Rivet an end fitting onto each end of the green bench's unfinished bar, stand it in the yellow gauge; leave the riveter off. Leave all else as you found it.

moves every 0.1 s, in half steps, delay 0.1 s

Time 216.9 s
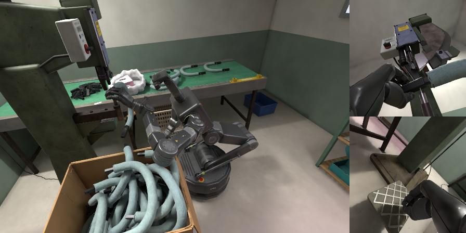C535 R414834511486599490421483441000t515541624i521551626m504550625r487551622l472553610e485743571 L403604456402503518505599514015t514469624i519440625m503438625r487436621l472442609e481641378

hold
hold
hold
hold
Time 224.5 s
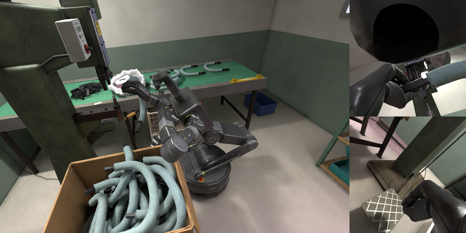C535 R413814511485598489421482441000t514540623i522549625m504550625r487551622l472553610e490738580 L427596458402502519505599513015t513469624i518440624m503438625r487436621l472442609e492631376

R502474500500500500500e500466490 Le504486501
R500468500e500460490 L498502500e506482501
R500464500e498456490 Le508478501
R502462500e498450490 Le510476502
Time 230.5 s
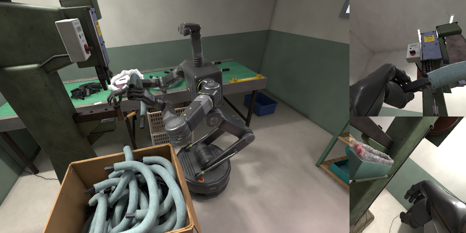C535 R370650528456586473427448456033t514523624i521571626m504570625r487570621l472573610e462649602 L434604452400494506499586551015t514469624i523441625m504438625r487435622l472442609e497620385

R493374505495500509500 L519518485530492503500e500566516
R497378504497500510500 L521518485530490505500e499566520
R502382502495500507500t500496500i500503500m500504500r500504500l500504500 L520518487532490505500e499568522
R512386502494502501500t500491500i500509500m500510500r500510500l500509500 L518518487532492503500e503564523
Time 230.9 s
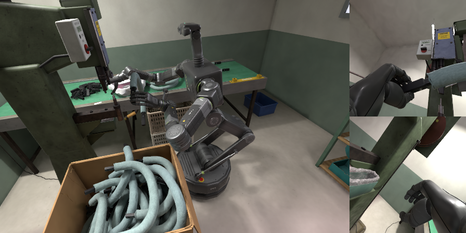C535 R368625529451582470430443457033t515523625i521571626m504571625r487571621l472574610e456640601 L438608448400492499493574566015t514469624i523441625m504438625r487435622l472442609e497633389

R522384499495504495500t500486500i500514500m500514500r500514500l501513500 L519518485532492503500t512456476e507562523
R541380496495506493500t500487500i500513500m500513500r500513500 L521516485530492505500e508560526
R557378495493506493500 L521518485530492503500e510562528
R572380495495506493500r500503500l500503499 L518516487530492503500e512560530
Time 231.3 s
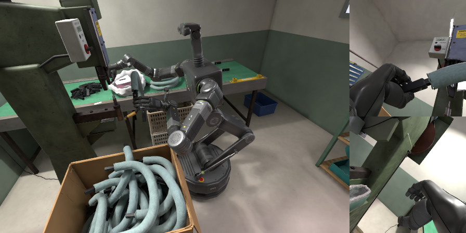C535 R375601529453583468426444463063t515508625i521586626m504586625r487587621l473587610e450629599 L441612445401491492488560579015t514469624i523441625m504438625r487435622l472442609e499645393

R582380492495504493500 L518516487530492503500e513558532
R590384492495504493500 L518514489528492504500e514556530
R595392490495504493500l500501500 L516514488526492504500e516552531
R597400487493506491500 L514512488524494504500e517550531
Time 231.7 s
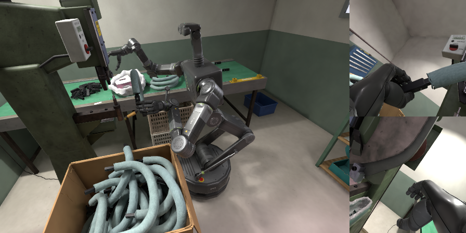C535 R391581527456583467423446467065t515507625i521587626m504587625r487587621l473589609e445615596 L444615443401492486484546587015t514469624i523441625m504438625r487435622l472442609e502656400

R595410486493506491500 L514510490522494503500e519546531
R592424484495506493500 L513510492520494501500e514540530
R586436483495504493500e502424488 L511508492520494503500e510532526
R576458481495504493500e511430508 L511508492518496503500e511528522
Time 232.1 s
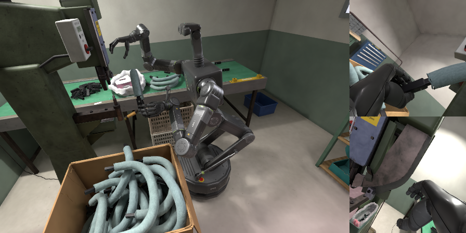C535 R410563524459584465419449473065t515507625i521587626m504587625r487587621l473589609e443599591 L446618440402493480479534592015t514469624i523441625m504438625r487435622l472442609e506664405

R566472482495504493500e518436515 L509506493516496502500e511524522
R556486476495504493500e515450510 L509504495514496502500t513455475i497517492r501510496e509524522
R551494471495504493500e514456504 L507502495512496502500e509522520
R548500467495506493500e510460498 L507502497510498502500e509522520
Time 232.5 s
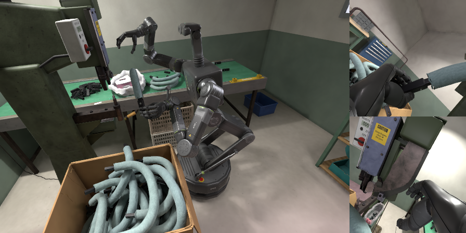C535 R424559519462585463415452478065t515507625i521587626m504587625r487587621l473589609e446588593 L448620439403494477476525594015t515469624i522441625m504438625r487436621l472442609e508669409

R546500463493506493500e511458494 L505500497510498502500e509520518
R545502454493504493500e513454492 L507502497e511518518
R544504452495504493500e517450493 L504498499506500503500e512516516
R540508450495504493500e518448491 L504498499506500503500e512516516
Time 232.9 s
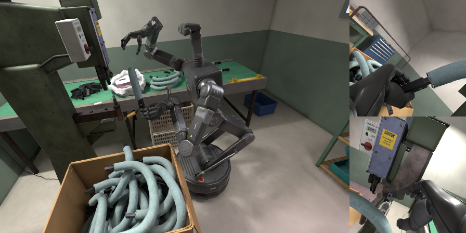C535 R432560511464585461412455483065t515507625i521587626m504587625r487587621l473589609e449578592 L449621438403495476475522594015t515469624i521440625m504438625r487436621l472442609e511672413

R539512445495504493500e515452482 Le510516516
R535516445495504493500e505464468 Le510516516
R528516448495504493500e503470468 L502498500
R517510468e503482482
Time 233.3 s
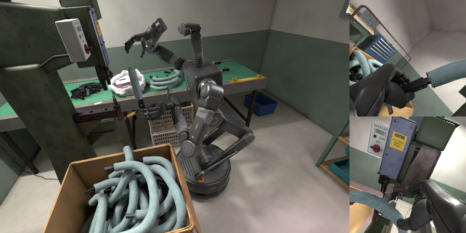C535 R439563500467585459410459487065t515507625i521587626m504587625r487587621l473589609e451570586 L449621438403494476475520595015t515469624i521440625m504438625r487436621l472442609e513675415

hold
hold
hold
hold
